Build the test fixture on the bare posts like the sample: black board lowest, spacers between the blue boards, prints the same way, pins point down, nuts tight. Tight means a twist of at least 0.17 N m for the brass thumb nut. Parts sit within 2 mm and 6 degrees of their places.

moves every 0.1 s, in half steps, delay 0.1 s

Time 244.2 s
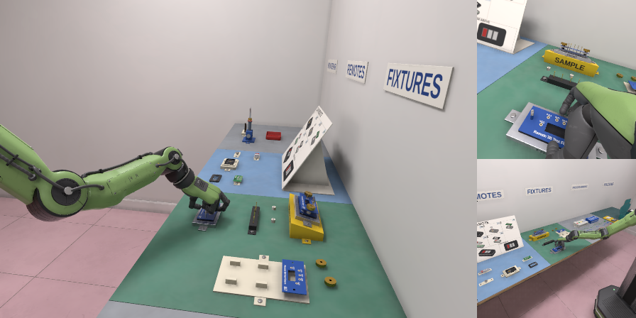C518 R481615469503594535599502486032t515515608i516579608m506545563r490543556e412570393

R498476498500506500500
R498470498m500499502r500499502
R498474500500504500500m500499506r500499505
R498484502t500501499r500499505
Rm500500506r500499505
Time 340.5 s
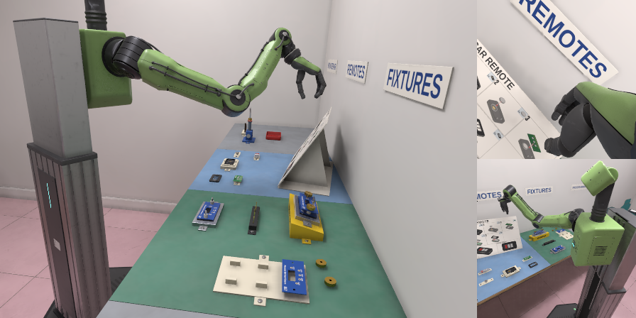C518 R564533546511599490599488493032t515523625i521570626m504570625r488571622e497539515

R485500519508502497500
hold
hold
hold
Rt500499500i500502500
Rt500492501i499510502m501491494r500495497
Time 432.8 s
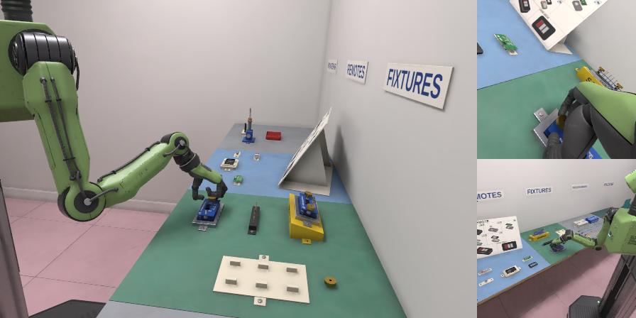C518 R481612479500600500598500522018t518525606i517573608m506543575r490540567e410586419

R521500480500512500500
R540500499500510500500i500496499
R532500519500502500500
R507500527500492500500i500501500
R498498533500486500500
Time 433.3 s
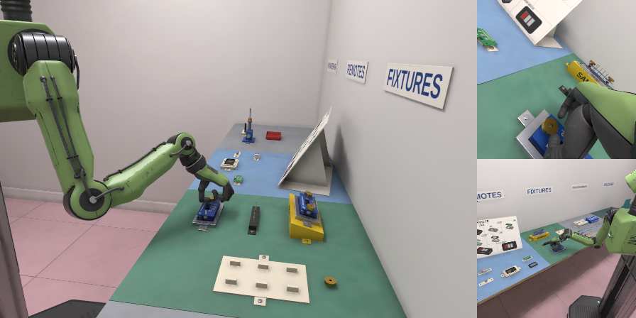C518 R486613477500600500599500516018t515523606i517569607m506543575r490540567e413585421

R502498532500488500500t503502500
R496498511500496500500t504502499
R490500488500502500500t504503498
R488500480500504500500t502504498
hold
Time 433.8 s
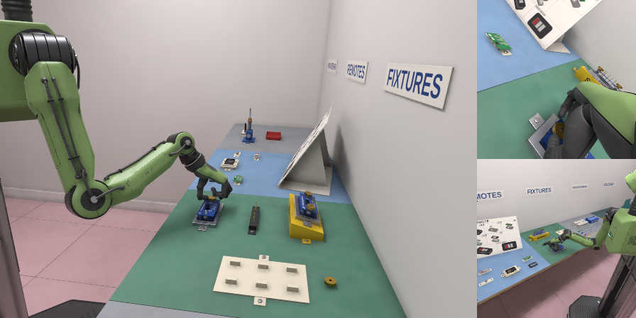C518 R484612480500600500598500521018t518523607i517570607m506543575r490540567e412586422

Rt499500500
Rt499499501
Rt499498501
Rt499501500i500497500m500500499r500500499
R500500500500498500500t499500500i500499500m500501500
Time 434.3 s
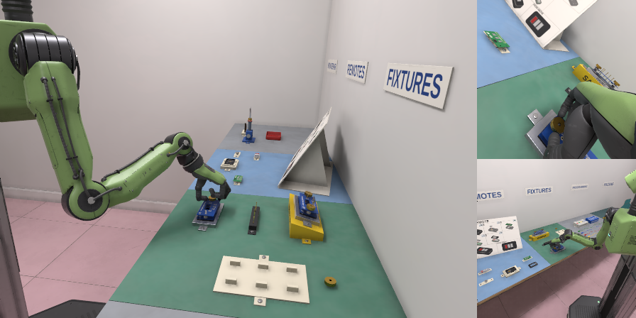C518 R483612479500600500598500520017t517525606i517570607m506543574r490540567e412586421

R500500502493488497500m500501500
R500500502485478497500m500500501
R500500502481472495500
R500500502483470495500
R500500502483470493500
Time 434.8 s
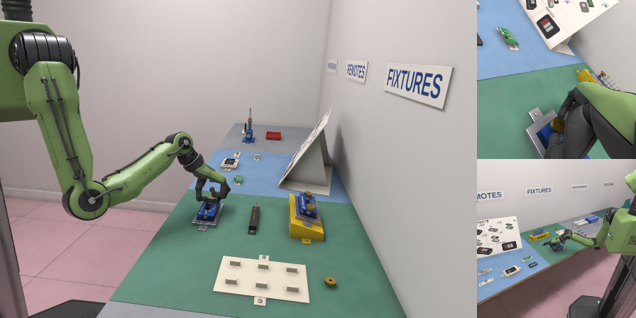C518 R483612479503599490594500535016t517525606i517569607m506544575r490540566e412586422

R500500502483470493500m500500499
R500500500484470491500
R500500500484470491500
R500500500486472490500
R498500502486474490500
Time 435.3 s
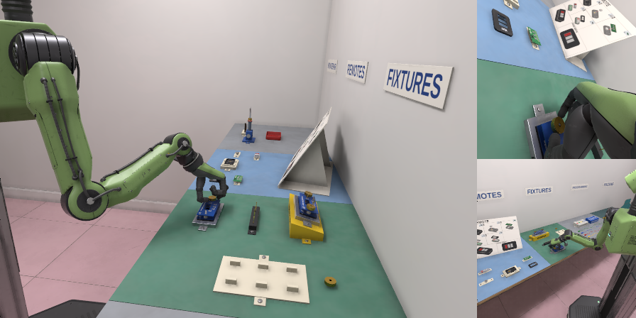C518 R484612478515596478581500558016t517525606i517569607m506544574r490540566e410587422

R498500502491482494500
hold
hold
R500498500502500500500t501504500i501496500
Rt501505500i501495500
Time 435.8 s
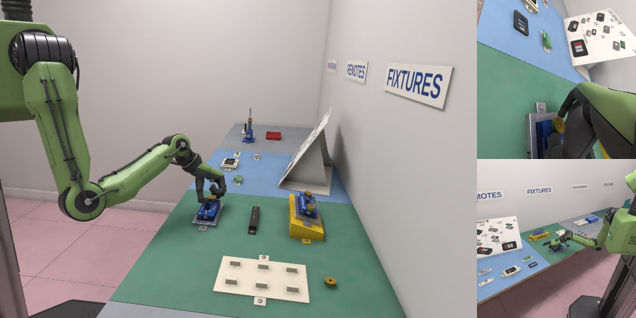C518 R484612479521594475575501566016t517525606i517569607m506544574r490540566e409587421

hold
Rt500498500i500495500
R500498500500500500500t500501499i500497499
Rt500509496i501491495m500500498r500500498
Rt501516493i503485491m500500497r500500497
R500500500502502500500t502517492i504484491m500500497
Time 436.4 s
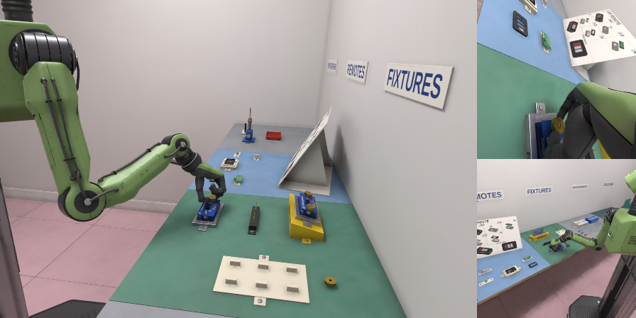C518 R484612478522594475575500566009t517529606i518563607m506543573r490540565e409587421

R500500500507512503500t502518492i504482491m500500497r500500497
R500500500512522508500m500500497r500500497
R500498500514526510500t503518492m500500497
R502498498514528510500m500500497r500500497
R502498498516528509500
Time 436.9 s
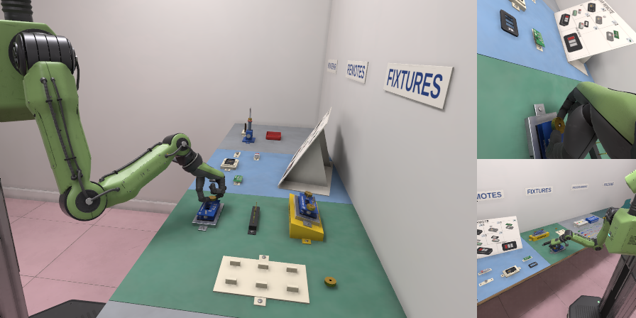C518 R484612479514597480584499555008t517530606i518562607m506544568r490540560e411586421

R502498498516530509500t503518490m500500497r500501497
R500500498516530507500
R500500498517528507500
R500500498517528505500m500501498r500501499
R502500498517530505500
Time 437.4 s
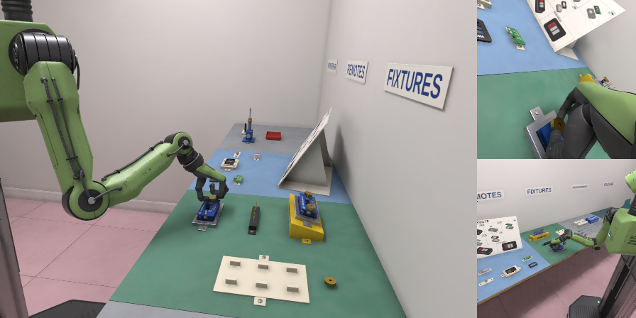C518 R483612479503600492595499532008t517530606i518563607m506544565r490541557e412586421

R500500498519530505500
R500500498519528505500t503518491m500501499r500501499
R500500498521528502500
R500500498521528502500
R500500498514518502500
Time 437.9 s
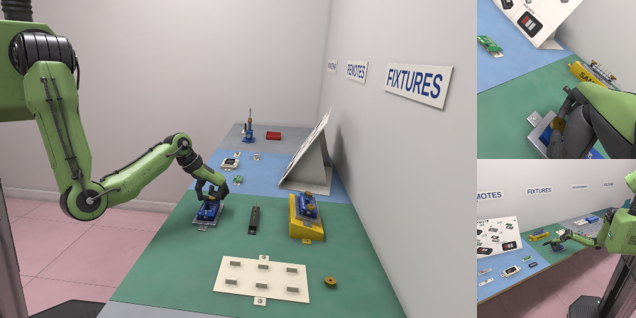C518 R483612479500600509600499508008t516530606i518563607m506545563r490543556e411586419

hold
hold
Rt504514494i503487494
Rt501505498i501495498
Rt500499500i499500500
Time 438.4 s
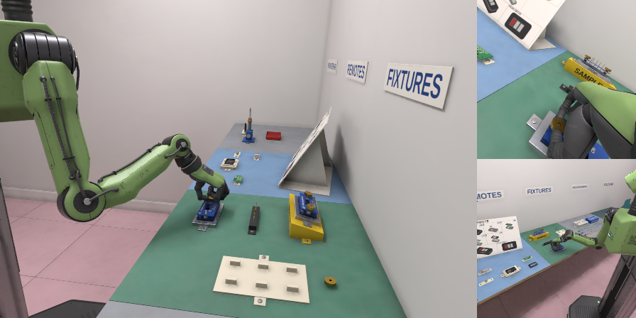C518 R483612479500599514600500503009t516530607i519563608m506545563r490543556e411586418

Rt500498500i499502499
Rt500496499i499502499
Rt499495501i499503500
Rt500495501i499504500m500499505r500498504
Rt501498500m500498507r500499505
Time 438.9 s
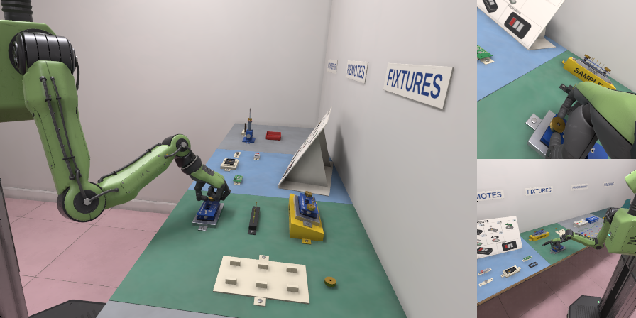C518 R483612479500599514600500502017t515524607i517567608m506545563r490542556e411585418

Rt502500499m500499508r500499505
Rm500500506r500499506
Rm500500505r500499505
Rr500499504
hold
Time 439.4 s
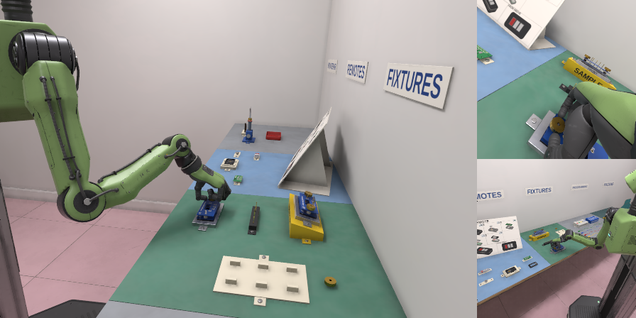C518 R483612479500599514600500502017t517524606i517569607m506544573r490541564e411585418

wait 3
R500500500498498500500
R500500500492490499500
R502498502484480499500
R502498502479472498500
R500498502479472498500
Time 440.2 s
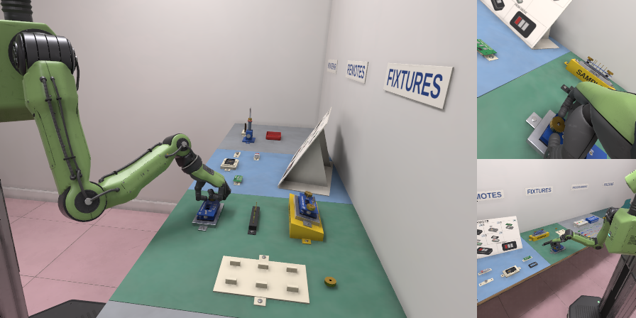C518 R483612479500600506599500512017t517524606i517569607m506543574r490540566e412586420

R500500500481472495500
R500500502483472495500
R498500502483472495500
R498500502483472495500
R500500502483472493500
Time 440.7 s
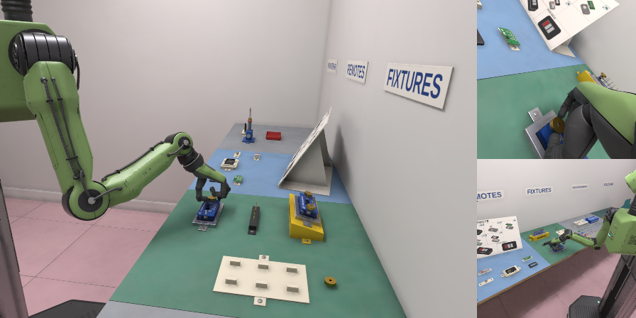C518 R483612479504599490593500536017t517524606i517569607m506543574r490540566e412586421

R500500502484472493500
R500500500484472491500
R498500500486472490500
R498498500486472490500
R498498502486474490500
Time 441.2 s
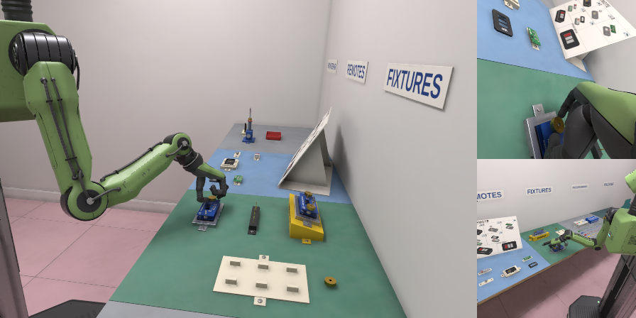C518 R484612478516596479581499558017t517524606i517569607m506544574r490540566e410586421

R500500502491484494500
hold
hold
R500500500500500500500
Rt501504500i501496500
Rt501505500i501490500
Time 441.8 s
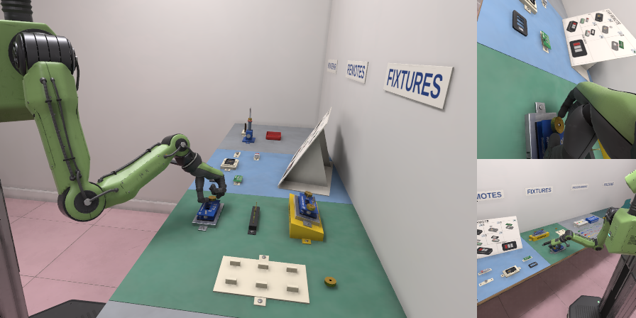C518 R484612478522594475575500566016t517525606i517569607m506543574r490540566e409587421

R498500500i500495500
Ri500495500
R498500500t500504498i501495497m500500499r500500499
Rt501511495i503488493m500500497r500500497
Rt502517491i504483489
Rt502516492i503483490m500500497r500500497
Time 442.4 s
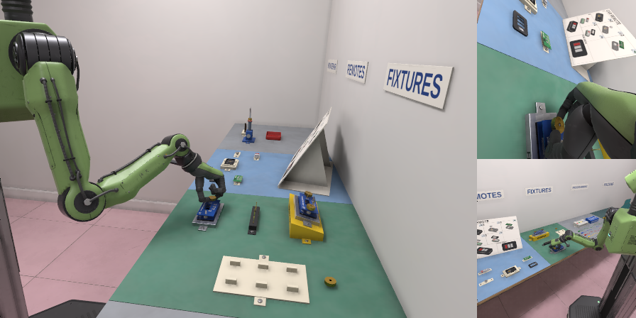C518 R484612478522594475575500566008t518530605i518563607m506544572r490540563e409587421

Rt502517492i503482490m500500497r500500497
R498498502505510503500m500500497
R498498502512522508500t502517492m500500497r500500497
R498498500514528510500i501482491m500500497r500501497
R500498500514528510500
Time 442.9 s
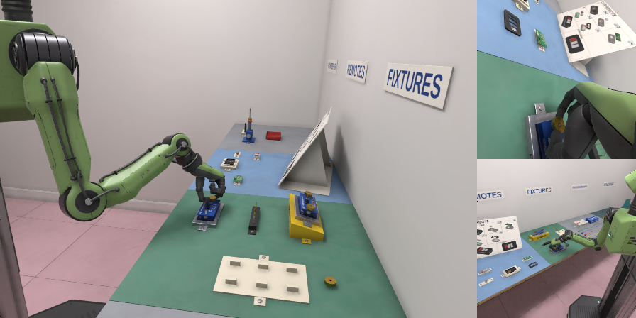C518 R484612479515597479582500557008t515530606i519563607m506544567r490541559e410587421

R500498498516528509500m500500497r500501498
R500498498516530507500
R502498498516530507500
R500498498516530507500t506517491m500501498r500501499
R500498498517528505500
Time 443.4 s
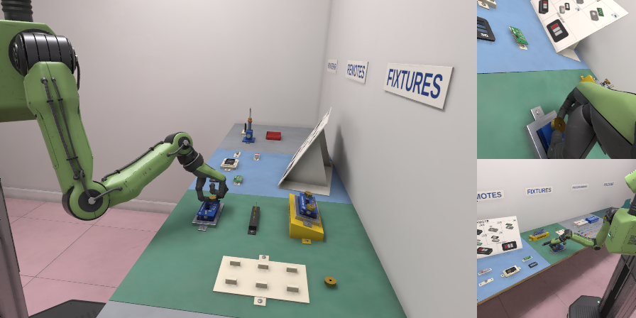C518 R483612479503600491594500535008t515530606i518563607m506544564r490542557e412586422

R500500498517528505500
R500500498519528503500
R500500498519530503500
R500498498521530502500
R499498496521528502500
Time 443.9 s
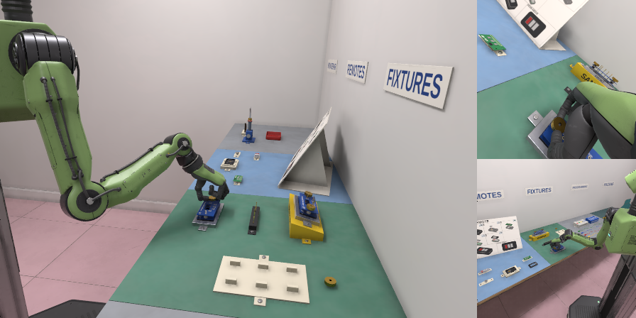C518 R483612479499600507599500511008t515530606i518563607m506545563r490542556e411586420

R500498498512518500500
hold
R500500498500502500500
hold
Rt505514494i503486493r500501500
Rt502505498i501495498r500501500
Rt500499500i500501500r500499500
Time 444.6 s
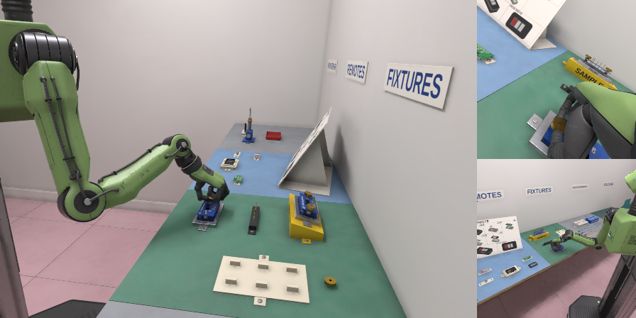C518 R483612480500599513600500503008t515530606i518563607m506545563r490543556e411586418

Rt500497500i499502500r500499500
Rt500496500i499502499
Rt500496500i499503500
Rt500497500
R500498500m500500501
